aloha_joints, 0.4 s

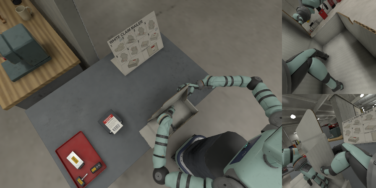R joints 58 53 -48 101 113 -21 38, 552 -23 948, -19 93 -32, 96 24 13, 37, tips 12 17 104, 17 66 105, 4 69 105. L joints 58 47 -44 99 99 -73 -3, 523 91 813, 1 -3 -100, -29 96 -3, 81, tips 13 9 102, 18 -89 104, 3 -89 105. Torso joints 175. Base. Camera 462 416 1887, 27 -24 -93, -65 -76 0
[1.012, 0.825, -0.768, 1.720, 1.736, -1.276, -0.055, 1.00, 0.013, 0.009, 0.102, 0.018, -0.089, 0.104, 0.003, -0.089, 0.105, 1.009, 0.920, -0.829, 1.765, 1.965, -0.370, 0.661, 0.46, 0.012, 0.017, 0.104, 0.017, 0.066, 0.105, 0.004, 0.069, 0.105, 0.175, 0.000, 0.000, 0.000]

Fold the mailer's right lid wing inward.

[1.010, 0.813, -0.782, 1.694, 1.739, -1.285, -0.076, 0.87, 0.009, 0.006, 0.103, 0.018, -0.089, 0.104, 0.005, -0.082, 0.107, 1.051, 0.894, -0.867, 1.734, 1.947, -0.348, 0.675, 0.40, 0.013, 0.021, 0.104, 0.017, 0.061, 0.105, 0.004, 0.066, 0.105, 0.174, 0.000, 0.000, 0.000]
